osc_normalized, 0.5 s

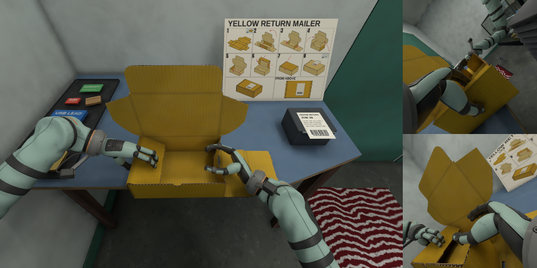R 473 -17 875, 2 100 -1, 99 -2 12, 46, tips 22 13 105, 18 71 105, 7 72 105. L 468 160 851, 2 -37 -93, -4 93 -37, 50, tips 12 -8 104, 18 -71 106, 4 -70 105. Base. Head 0 35. Camera 191 3 1286, 67 0 -74, 0 -100 0

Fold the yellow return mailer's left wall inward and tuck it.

[0.000, 0.000, 0.000, 0.000, 0.000, 0.000, -0.24, 0.000, 0.000, 0.000, 0.000, 0.000, 0.000, 0.000, 0.000, 0.000, 0.001, 0.020, -0.046, 0.244, 0.014, 0.013, 0.23, 0.000, 0.000, 0.000, 0.000, 0.018, 0.000, 0.000, 0.014, -0.005, 0.000, 0.000, 0.000, 0.000, 0.000]
